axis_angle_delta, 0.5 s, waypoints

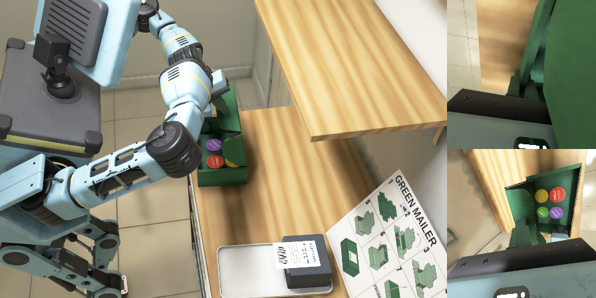R 524 17 251, 50 -3 -86, -86 5 -50, 0. L 489 174 39, 7 0 -100, -7 -100 0, 9. Base. Camera 325 -985 1188, 13 67 -73, 98 -18 1

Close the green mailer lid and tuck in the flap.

right position: -0.1 0.3 -1.3; rotation: -0.08 -0.19 -0.98 1.8
left position: 0.1 0.1 -0.5; rotation: 0.02 0.54 0.84 1.1; gripper: 0.0
base: 0.0 0.0 0.0
